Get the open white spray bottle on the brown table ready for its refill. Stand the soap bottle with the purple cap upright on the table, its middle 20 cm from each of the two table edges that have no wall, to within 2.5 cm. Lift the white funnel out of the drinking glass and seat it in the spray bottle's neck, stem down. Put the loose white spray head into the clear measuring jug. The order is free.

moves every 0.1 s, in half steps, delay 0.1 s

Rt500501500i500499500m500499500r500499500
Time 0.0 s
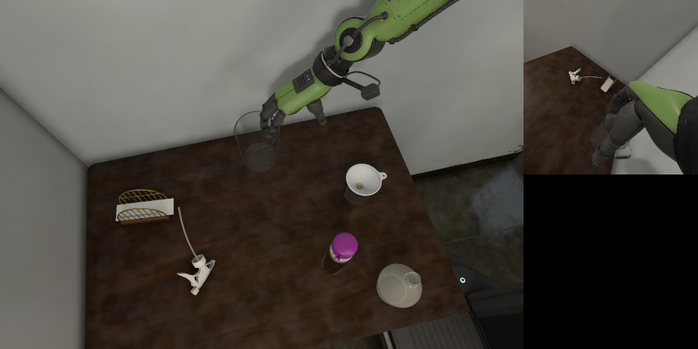C564 R509654352500600500402500480096t515488623i521606624m504606625r487607622e584555356

R509502496494502501500t500505501i500495501m500495500r500495500
R526508487484508502500i500494501
R538512480476512502500t500507501i500494501m500495500r500495500
R547516474469514501500i500496500m500495500r500495500
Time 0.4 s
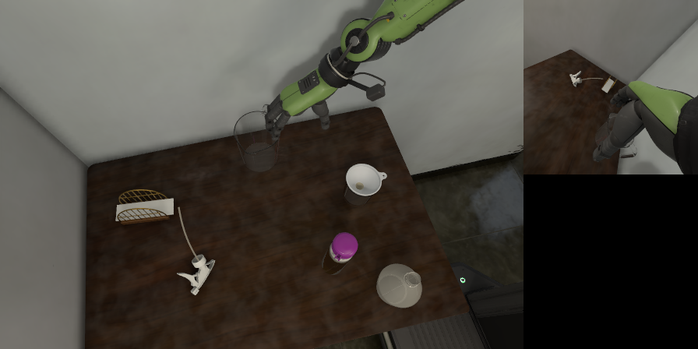C564 R513656350499600490401497485091t515494624i521599625m504601625r488601622e589558361

R548516470466514502500t500505501i500498500m500499500
R546518468466516502500t500515501i500492501m500496500
R542520469466516502500t500499500i500500499m500498500
R540522470466516504500t500496499i500502500
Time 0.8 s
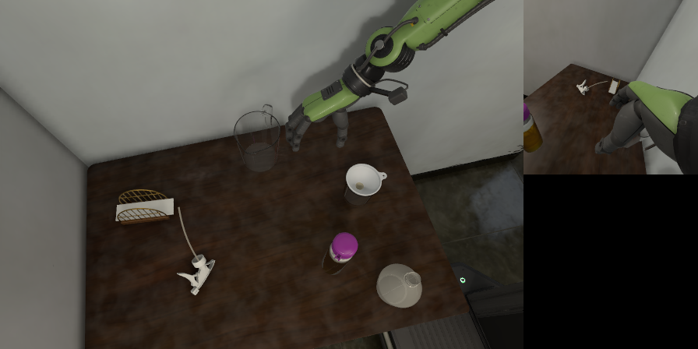C564 R523659342495594466400494497075t515504626i521593626m504597625r488597622e602567370

R537524468468518504500
R537526466467518502500i500501500
R535526465466518502500
R535528465466518502500
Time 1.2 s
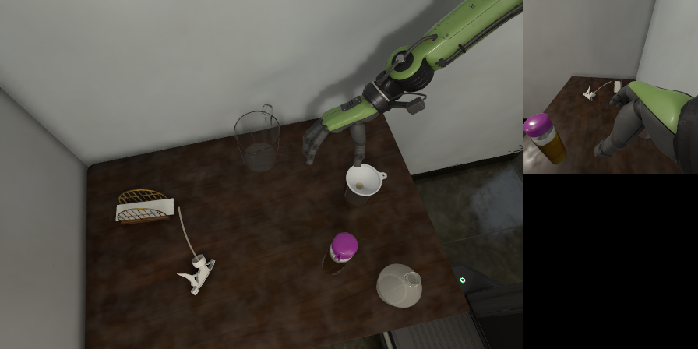C564 R530664335487583446401493512084t515497624i521596625m504597625r488597622e616582374

R532528461467518502500
R532528461469518501500
R531528457467520502500
R531530457467520502500
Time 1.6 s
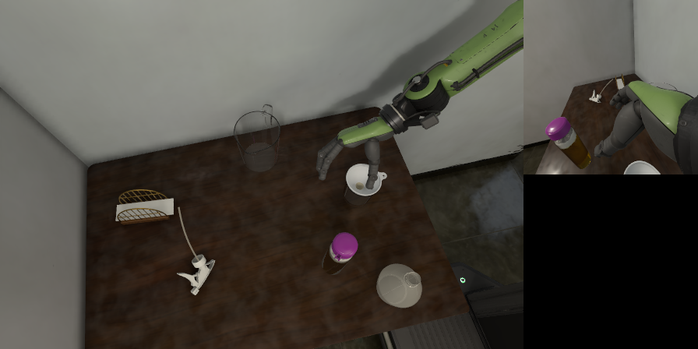C564 R536670326477568430404496527084t515497624i521596625m504597625r488597622e629600373

R530532455469520499500
R530532455469520499500
R526532454471522499500
R519534452474522502500
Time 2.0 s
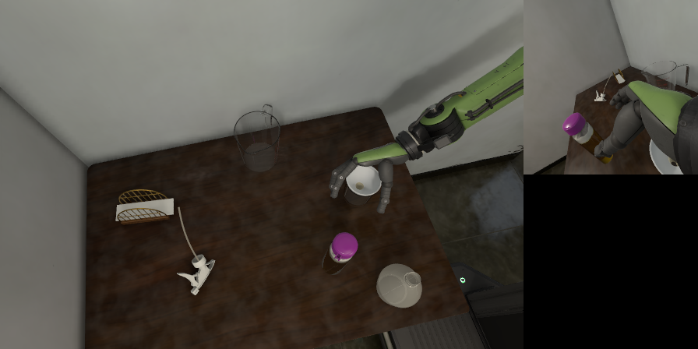C564 R542676316466551421409504542084t515497624i521596625m504597625r488597622e642618365

R510534456483520504500
R499530463491516504500
R494520475497512503500
R495510489499504502500
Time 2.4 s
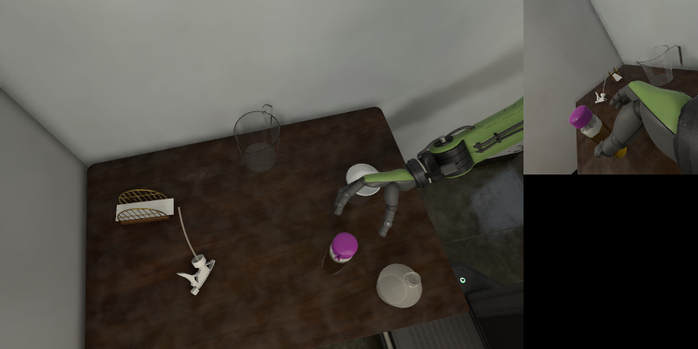C564 R542682308454542422415506553084t515497624i521596625m504597625r488597622e649633353

R500502498
hold
hold
hold
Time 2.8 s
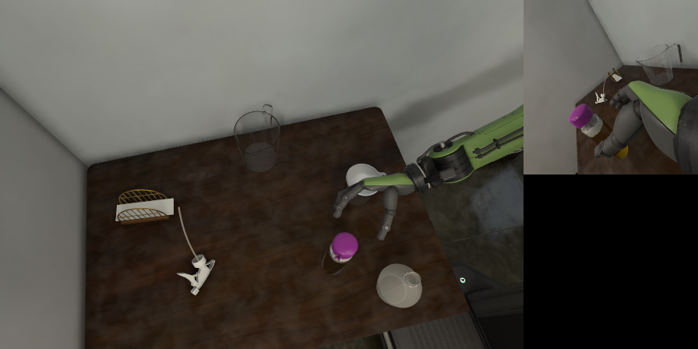C564 R542682308454542422415505552084t515497624i521596625m504597625r488597622e650634352

R490506484500506502500
R478512468499510506500
R471516458500512508500
R471516458501510506500t500505500i500496500m500496500r500496500
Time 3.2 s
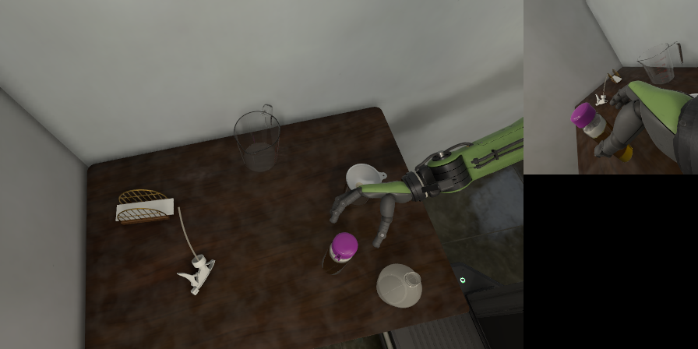C564 R537684301447540425419502558084t515497624i521596625m504597625r488597622e650642343

R474512461501508504500i500495500m500495500r500495500
R478510468500506502500t500505500i500495500m500495500r500495500
R481510474499506502500i500499500m500499500r500496500
R483508480t500509500i500495500m500497500
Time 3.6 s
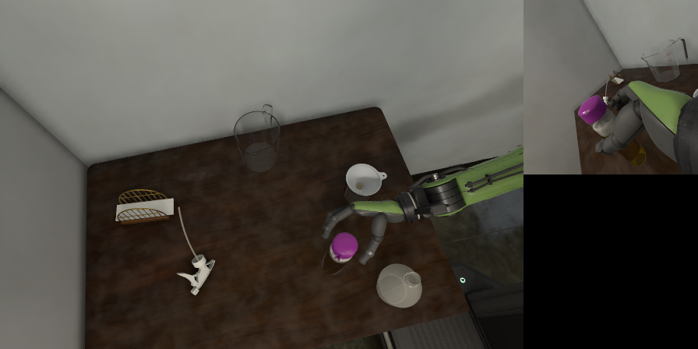C564 R533686296443539427421500562073t515503624i521591625m504592625r488591622e648649331

R488504486t500504500i500497500m500499500
Rt500511500i500493500m500496500
Rt500496500i500501500m500499500
Rt500502500i500497500m500496500r500496500
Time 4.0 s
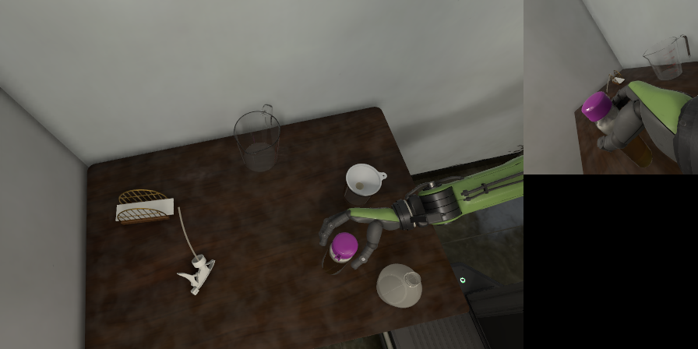C564 R532687294442538428422500562061t515511625i521586625m504589625r488590622e647651329

Rt500503500i500495500m500495500r500495500
Rt500504500i500495500m500495500r500495500
Rt500504500i500495500m500495500r500495500
Rt500503500i500495500m500495500r500495500
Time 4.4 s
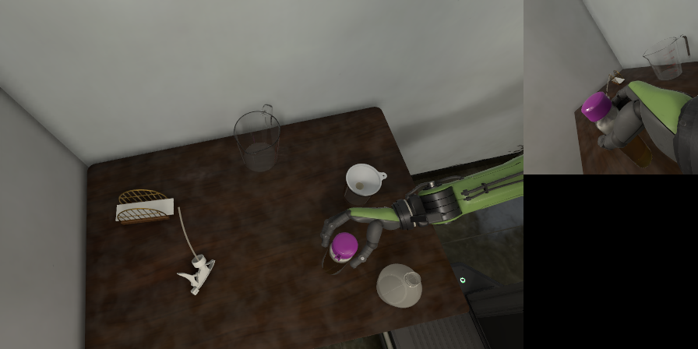C564 R532687294443538428422500562054t515513625i521581625m504583625r488584622e647651329

Rt500503500i500495500m500495500r500495500
Rt500503500i500495500m500495500r500495500
Rt500504500i501500500m500495500r500495500
Rt500499500i500499500m499500500r500494500
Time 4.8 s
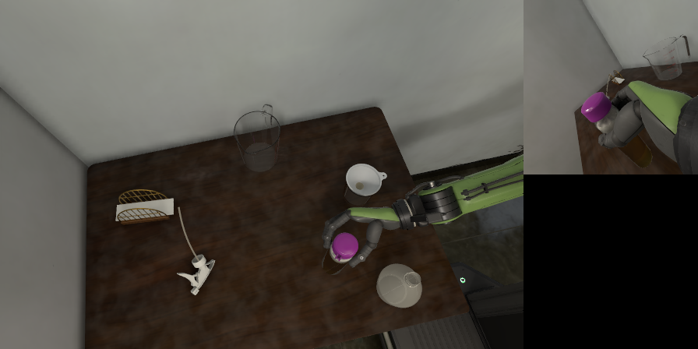C564 R532687294443538428422500562048t515515625i521577626m504578626r488578622e647651329

Rt500508499i500495499m500499499r500495500
Rt501517497i499490498m500496498r500498500
Rt501523495i499488498m500494498r500497499
R502500500500500500500
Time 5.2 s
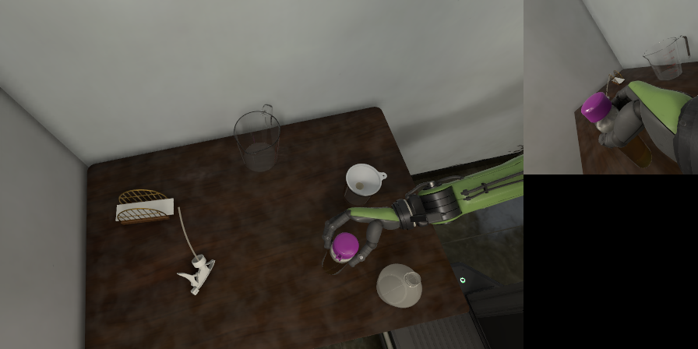C564 R532687294443538428422500562044t515517624i521576625m504577625r487577622e647651329

Rt501522496i500487498m500493499
Rt501521496
hold
hold
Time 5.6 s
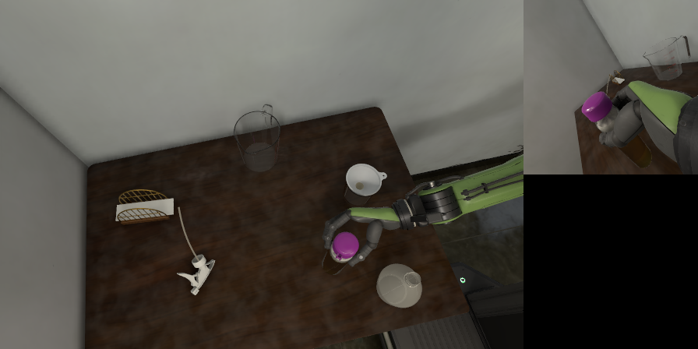C564 R532687294443538428422500562044t515517624i521575625m504577625r487577621e647651329

R500480500
R503460503500498500500
R516442515500492502500
R535440526500484502500
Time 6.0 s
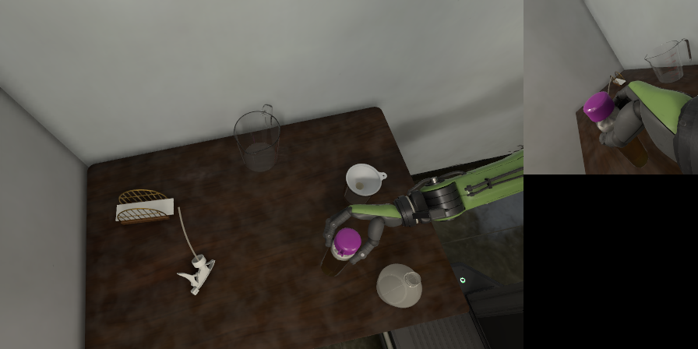C564 R533680295445539426420500560044t515517624i521575625m503577625r487577621e648647335

R554458536500474502500
R570482540498466500500
R569502537498466500500
R559512529500472500500
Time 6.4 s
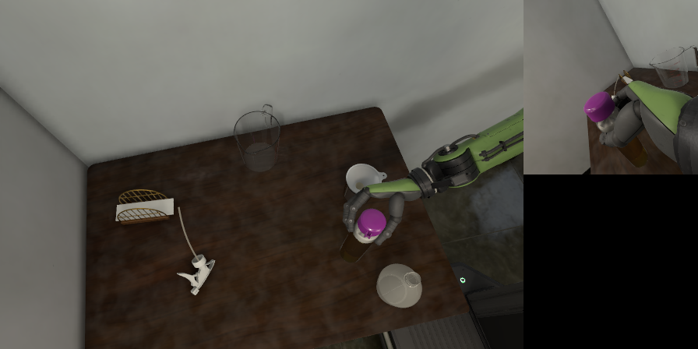C564 R546676303462538416409500541043t515517624i521575625m503577625r487577621e650630356

R539526517500490500500
R522538505500506500500
R510528500
R503510497
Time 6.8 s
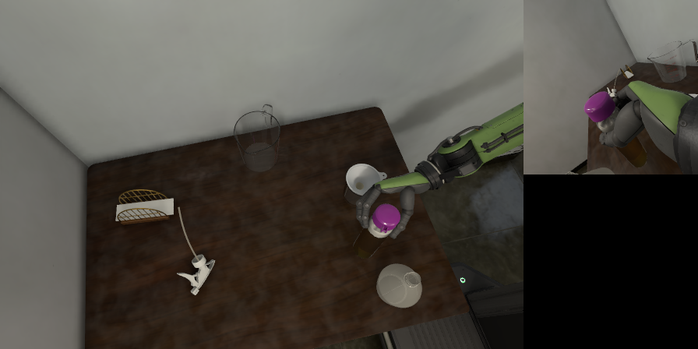C564 R552682305463538415408500540043t515517624i521575625m503577625r487577621e654630354

hold
hold
R498506500506502499500
R498512499514506497500
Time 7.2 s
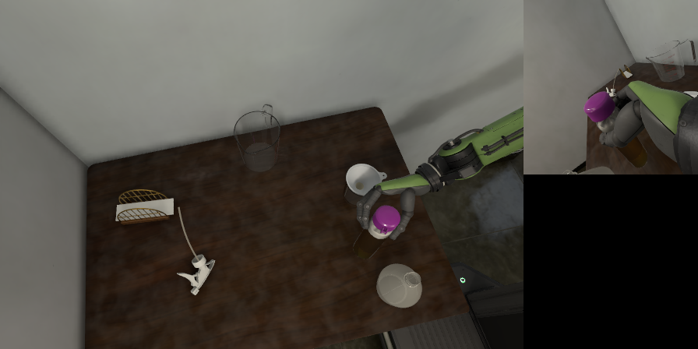C564 R552683305462541417409499541043t515517624i521575625m503577625r487577621e654631354

R498514499512506497500
R498512499506506499500
R500512498
R500510498502504500500
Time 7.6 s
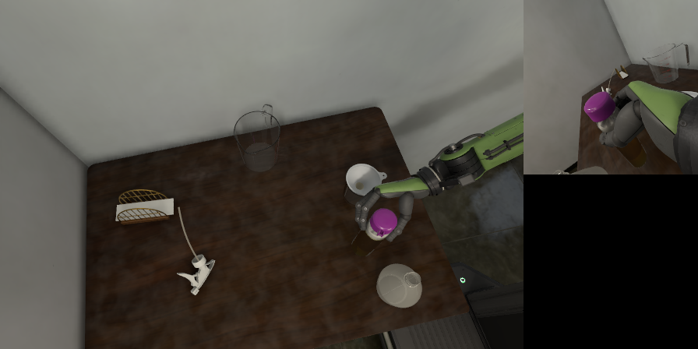C564 R552686305460545420410498544043t515517624i521575625m503577625r487577621e655633351

hold
hold
hold
R502500500t501511498i499494499m500496499r500498500
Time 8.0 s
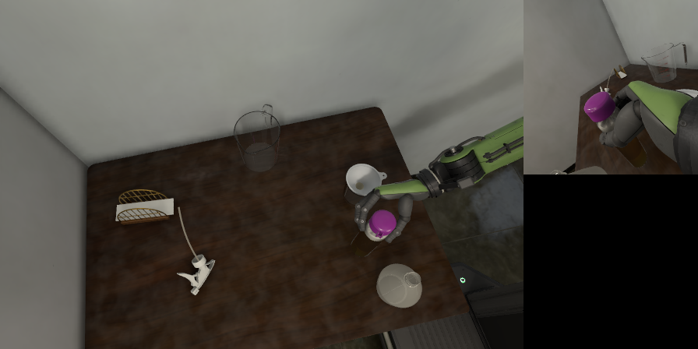C564 R552687305459546421411498545043t515517624i521575625m503577625r487577621e655634351

Rt499500500i500499500m500499500r500499500
Rt500499500i500501500m500502500r500502500
Rt500498500i500503500m500503500r500503500
Rt500497500i500504500m500504500r500505500
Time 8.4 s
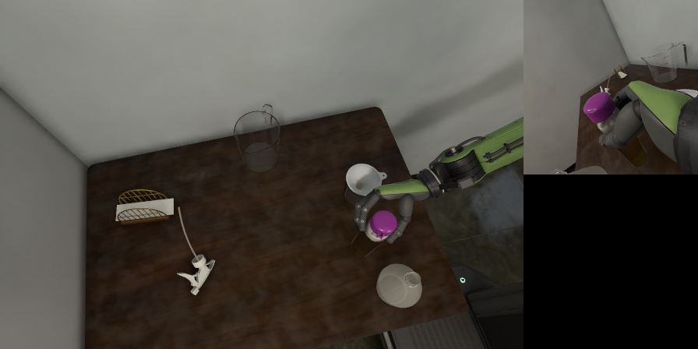C564 R552686305459546421411498545048t514515624i521577625m503579625r487578621e655634351

Rt500493500i500509500m500507500r500508500
Rt501490500i500514500m500509500r500510500
R500500500i500509500m501507500
hold
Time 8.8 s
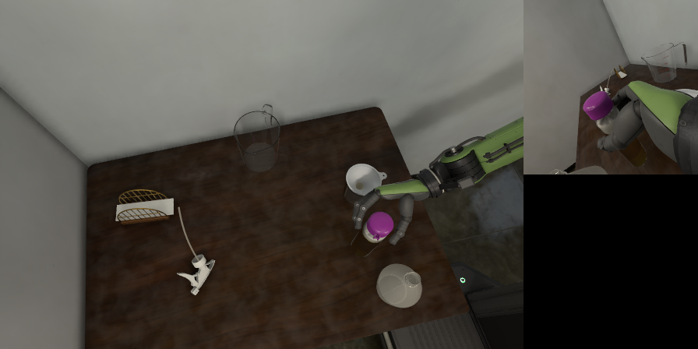C564 R552687305459546421411498545068t515505624i521590625m503588625r487589622e655633351

Rt500499500
R505498511500496498500t500493500i500506500m500507500r500507500
R512492530499490494500t500493500i500507500m500508500r500508500
R517488545498484492500t500494500
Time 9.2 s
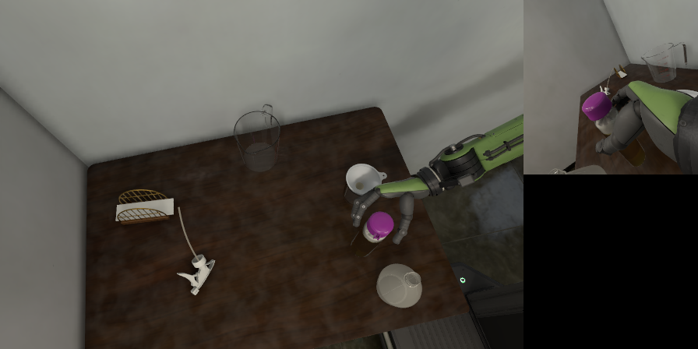C564 R553686308463546419409500542081t515499624i521595626m504595625r487595622e654630354

R518488549498482492500
R518490549496482491500
R518490547496484491500
R513492534497488495500
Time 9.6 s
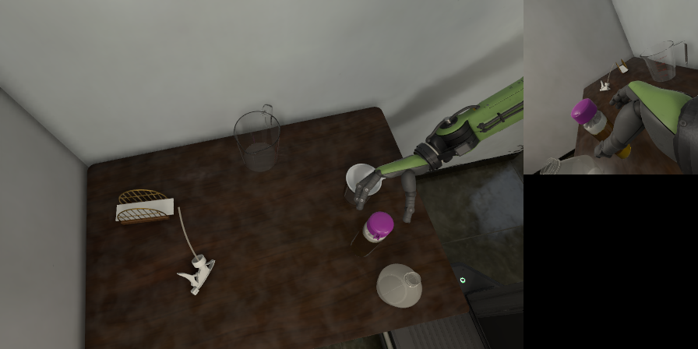C564 R557684318476546414405507530085t515496624i521597625m504597625r487597622e648617365

R506496515
hold
R500500500500500500500
hold
Ri499501500m500499500
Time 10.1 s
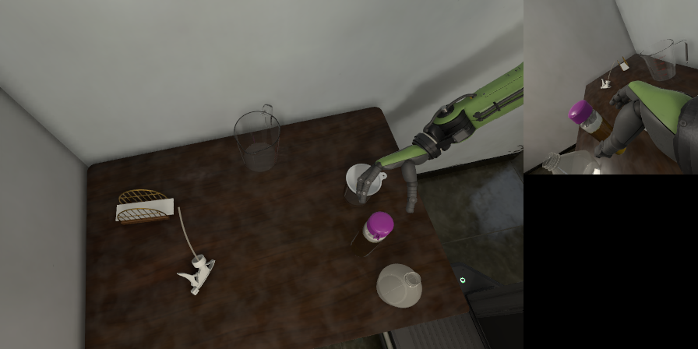C564 R558683320479546414404508528085t515496624i521597625m504597625r487597622e647615366

Rt500498500i498503500m500486498r500492500
Rt500495500i496506499m500460483r501466492
Rt500493499i495507498m501454464r502447469
Rt500494499m502467455r503456454
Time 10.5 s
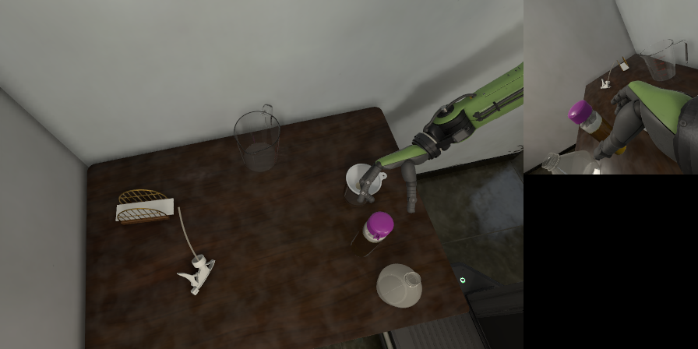C564 R558683320479546414404508528072t515490624i516604624m505551597r489550601e647615366

Rr502480457
hold
Rm501499496
Rr500500497
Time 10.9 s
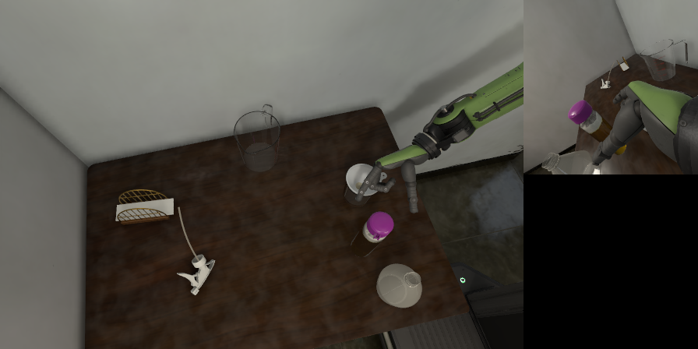C564 R558683320479546414404508528071t515488623i516605624m506544575r490540568e647615366

hold
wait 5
R472500513503508503500t500509501i499489502
R442502525504518509500t500516501i499482502
R417502533503526512500t500515501i500484501
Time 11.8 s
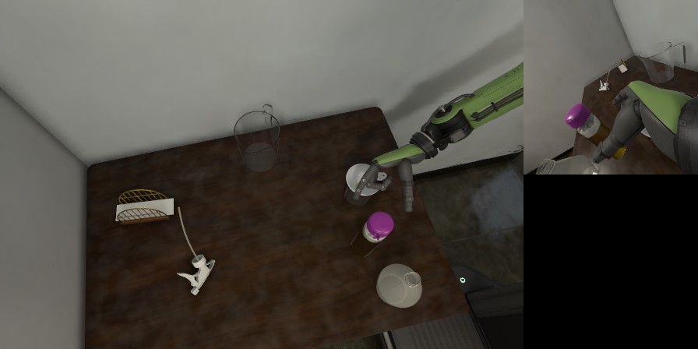C564 R550683324470546416407503535052t515500624i515591626m506544575r490540566e645618365

R407502533501530512500t500512500i500488500
R400500531499534511500t500508500i500496500
R399500523494536510500t501512500i501490500m500500498r500501499
R398498513492536508500t500503500i500497500m500500499r500501500
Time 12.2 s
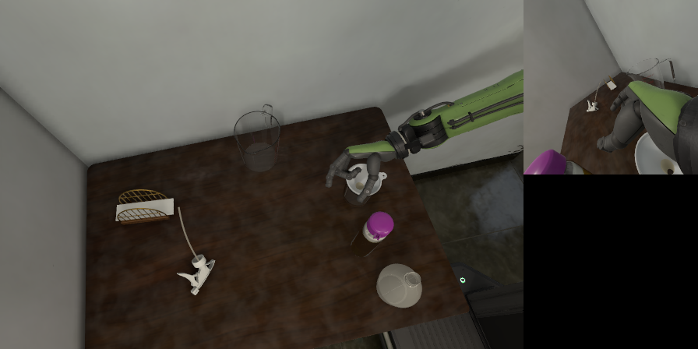C564 R531683330450542424416498554037t515511624i515582626m506544574r490540566e639630356

R396496503487536505500t500503500i500497500
R395494493484534504500t500513498i501486498m500500499r500500499
R395492485482532500500t500501500i500499500m500500501r500499500
R396490478479532497500t500498500i500504500
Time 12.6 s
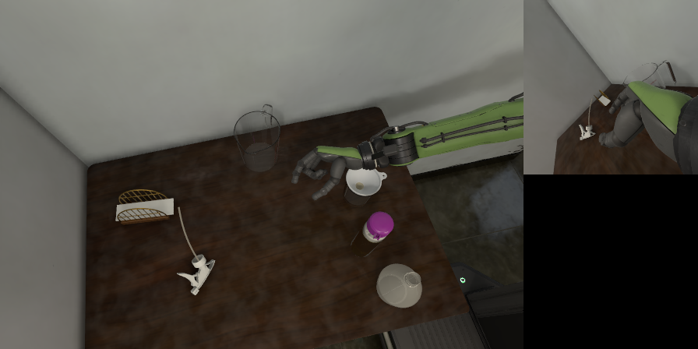C564 R506681329430531436434505575026t515518624i515574625m506543574r490540566e628642343

R397488476478530495500
R397486476477528491500
R397484476478528487500
R399484475478526485500
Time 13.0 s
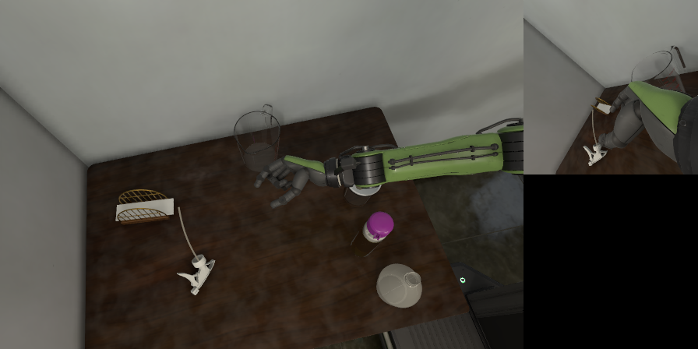C564 R485678323420526446451523584032t515515624i515579625m506544574r490540566e610647328

R405482476479524482500
R410480477480524478500
R416480477480522476500
R424478476479520474500
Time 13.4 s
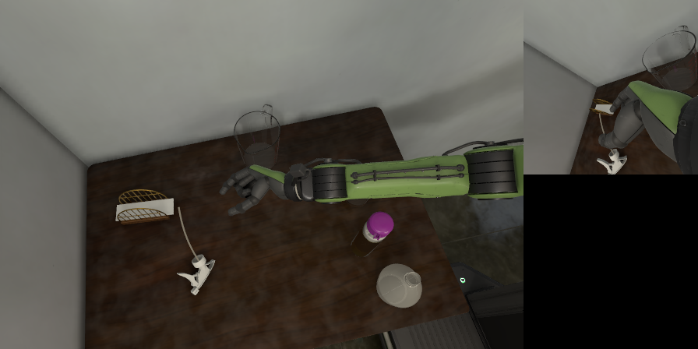C564 R466675318416531455470542586032t515515624i515579625m506544574r490540566e589642315

R432474474481518474500
R440466474481516472500
R448462474481516472500
R458458471481514472500
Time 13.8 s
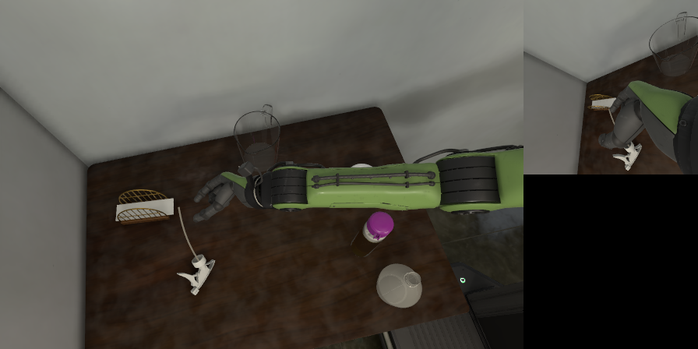C564 R455669313418541460488557582032t515515624i515580625m506544574r490540566e570627305

R468454469483512471500
R479450466483510471500
R490446467483510471500
R500456475486508477500
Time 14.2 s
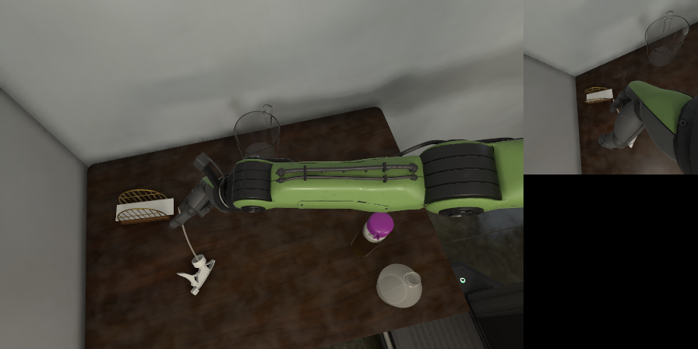C564 R450658305425553460509568573032t515515624i515579625m506544574r490540566e557605299

R503466481492504483500
R506484490
R501494498499500496500
hold
